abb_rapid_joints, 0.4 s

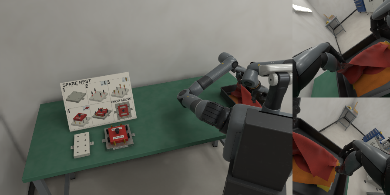R joints 126 31 -108 92 -83 89 -51, 496 14 922, 5 -3 -100, 61 -79 6, 19, tips 17 21 124, 26 71 125, 6 44 75, -13 41 67. L joints 49 51 -24 104 78 -75 -4, 626 133 953, 6 -11 -99, -61 78 -12, 0, tips 15 -41 124, 24 -52 125, 6 -45 63, -14 -43 56. Torso joints 520. Base. Camera -802 129 1778, 73 36 -58, 41 -91 -6
T_ROB_R: MoveAbsJ [126.0,30.7,-107.5,92.1,-83.2,89.1,-50.8], vmax, fine, tool0;
T_ROB_R: g_MoveTo 19.3;
T_ROB_R: Set_thumb [16.7,21.4,123.7];
T_ROB_R: Set_index [25.7,70.6,125.0];
T_ROB_R: Set_middle [5.6,43.9,74.8];
T_ROB_R: Set_ring [-13.1,40.5,66.8];
T_ROB_L: MoveAbsJ [49.0,51.0,-24.4,104.0,78.0,-75.2,-4.2], vmax, fine, tool0;
T_ROB_L: g_MoveTo 0.0;
T_ROB_L: Set_thumb [15.4,-40.6,124.0];
T_ROB_L: Set_index [23.9,-51.7,125.3];
T_ROB_L: Set_middle [5.6,-45.3,63.4];
T_ROB_L: Set_ring [-13.5,-42.5,56.2];
Set_torso [520.0];
Set_base [0.0,0.0,0.0];

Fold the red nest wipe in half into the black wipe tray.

T_ROB_R: MoveAbsJ [126.9,26.2,-107.3,90.3,-83.4,91.1,-48.5], vmax, fine, tool0;
T_ROB_R: g_MoveTo 19.7;
T_ROB_R: Set_thumb [16.8,21.4,123.6];
T_ROB_R: Set_index [25.7,70.9,124.9];
T_ROB_R: Set_middle [5.6,43.9,74.9];
T_ROB_R: Set_ring [-13.3,40.6,67.1];
T_ROB_L: MoveAbsJ [53.2,50.2,-25.7,101.2,78.2,-78.1,-3.3], vmax, fine, tool0;
T_ROB_L: Set_thumb [18.9,-56.4,118.6];
T_ROB_L: Set_index [23.0,-36.2,119.5];
T_ROB_L: Set_middle [5.6,-45.4,63.4];
T_ROB_L: Set_ring [-13.4,-42.4,56.5];
